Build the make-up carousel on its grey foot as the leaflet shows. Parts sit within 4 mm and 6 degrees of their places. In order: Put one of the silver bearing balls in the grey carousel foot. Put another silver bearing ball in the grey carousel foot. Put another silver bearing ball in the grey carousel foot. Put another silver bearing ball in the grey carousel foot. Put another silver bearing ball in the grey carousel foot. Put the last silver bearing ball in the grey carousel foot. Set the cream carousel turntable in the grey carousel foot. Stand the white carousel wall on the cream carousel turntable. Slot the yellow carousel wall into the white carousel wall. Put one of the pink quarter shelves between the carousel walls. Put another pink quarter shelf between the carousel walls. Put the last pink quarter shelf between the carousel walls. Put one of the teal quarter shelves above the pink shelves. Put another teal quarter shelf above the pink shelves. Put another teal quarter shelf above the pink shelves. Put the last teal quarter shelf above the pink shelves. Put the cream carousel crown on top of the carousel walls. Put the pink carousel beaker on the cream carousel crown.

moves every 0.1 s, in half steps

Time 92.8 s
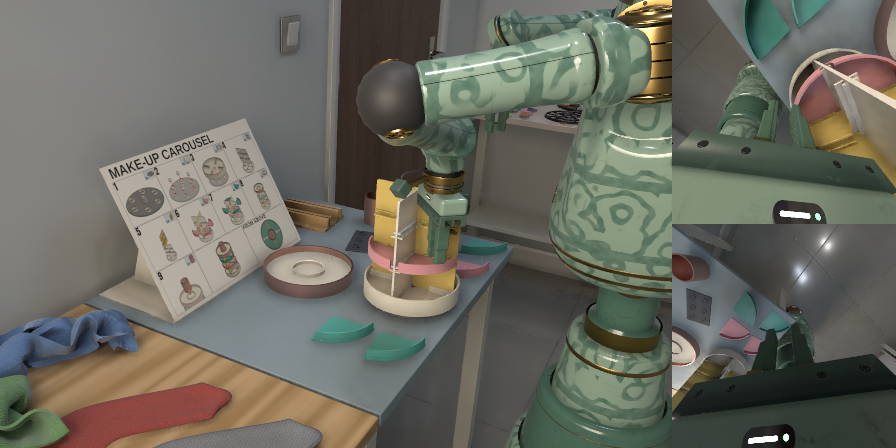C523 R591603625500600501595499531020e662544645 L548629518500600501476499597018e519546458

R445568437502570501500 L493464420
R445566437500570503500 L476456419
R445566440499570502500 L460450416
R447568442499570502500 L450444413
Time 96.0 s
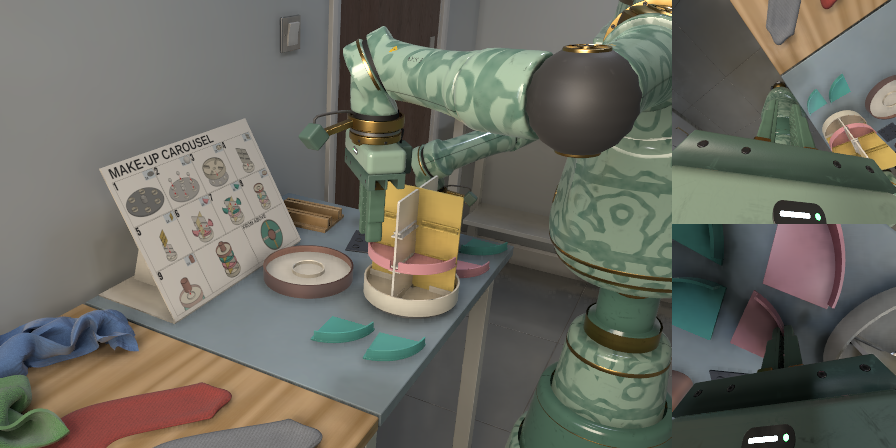C523 R552659583500600500513500401004e615588612 L513591454500600500476500597018e553530394

R509446502500494500500
R524448502500484500500
R540458502500470500500
R550470502500452500500
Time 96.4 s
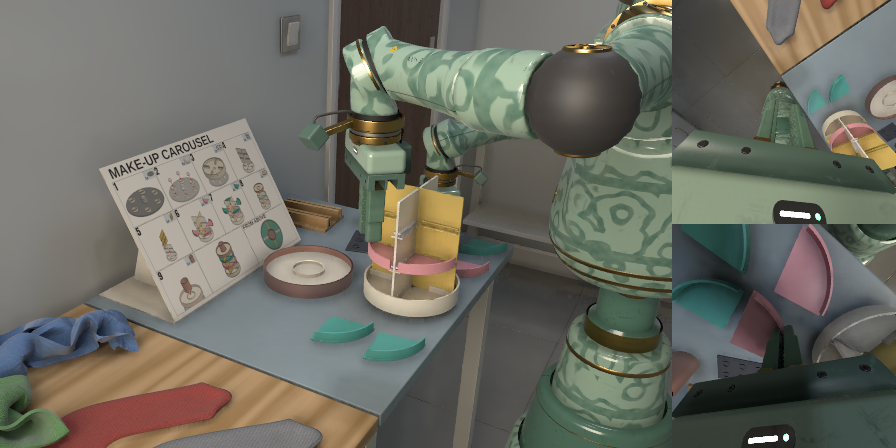C523 R558649583499600500530500404003e618585618 L513591454500600500476500597018e553530394

R556480501498440499500
R560482499500436497500
R562480494501436498500e538492523
R558478485500434500500
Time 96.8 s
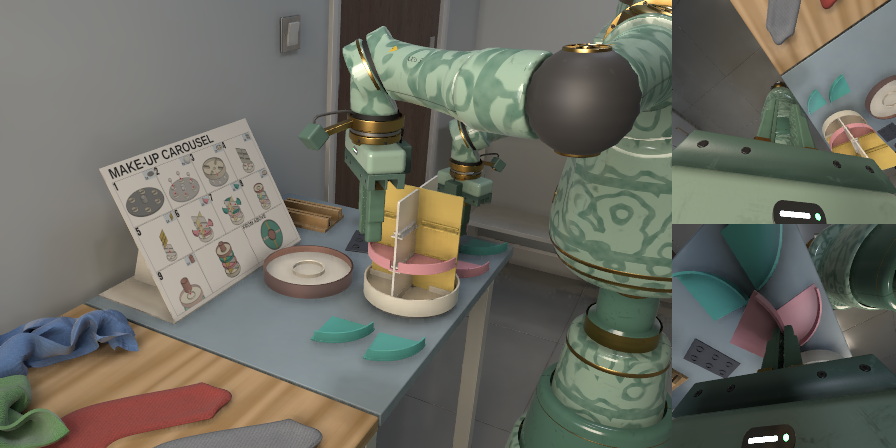C523 R571645582500600500570500429003e627582625 L513591454500600500476500597018e554530394

R550478473498434499500
R538476459500434497500
R523476449501436498500 L500500500
R511478442500436500500
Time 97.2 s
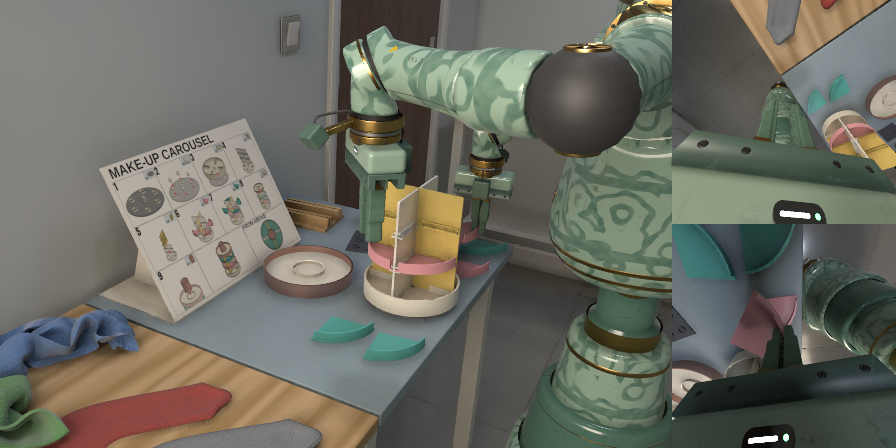C523 R578640573501600500596499471003e627581626 L513591454500600500476500597018e553530394

R505480440500434500500
R498482439500434500500
R489484440500442500500
R480488445500454500500
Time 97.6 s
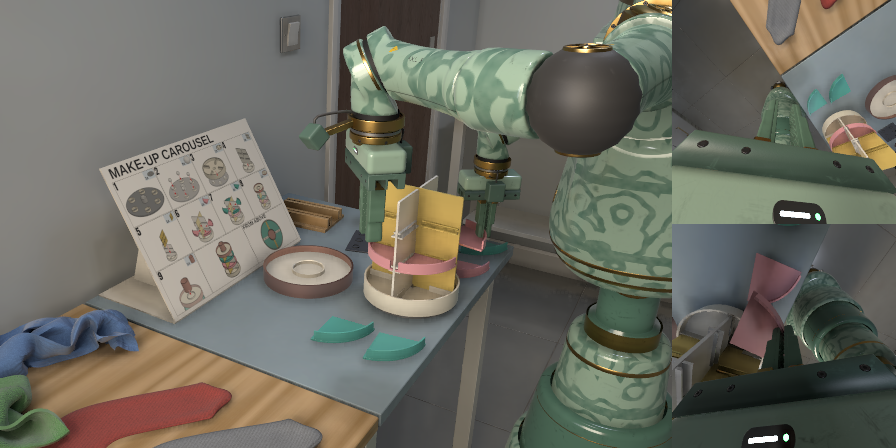C523 R576637560501600501599499516003e618582620 L513591454500600500476500597018e553530394

R470494455500470500500e457510460
R457500465
R464502478498498499500
R482500491
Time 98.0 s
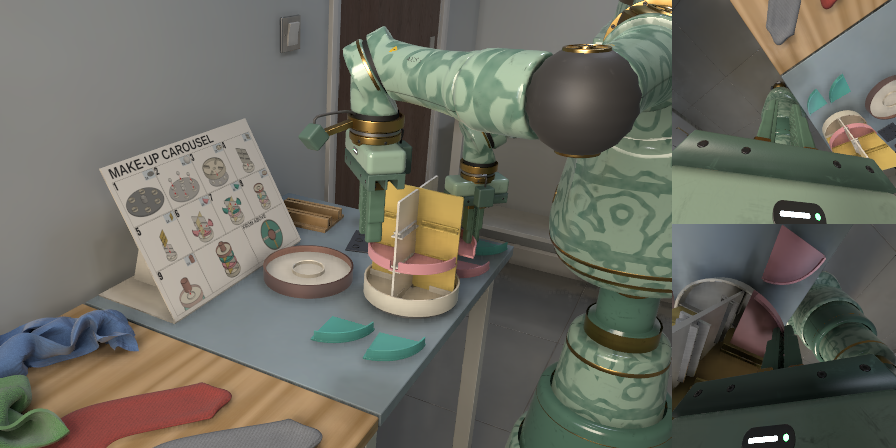C523 R569637554502600500597498526003e609584613 L513591454500600500476500597018e553530394

R496498499499500502500
hold
hold
hold
